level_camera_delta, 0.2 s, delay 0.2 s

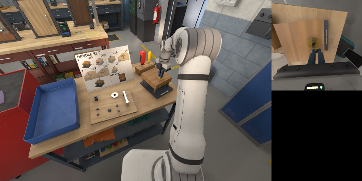R 186 516 637, -1 100 0, 56 0 -83, 8. Base. Camera 677, 0 73 68, 100 0 0

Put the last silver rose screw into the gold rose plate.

R493515510500500500492 B500500500
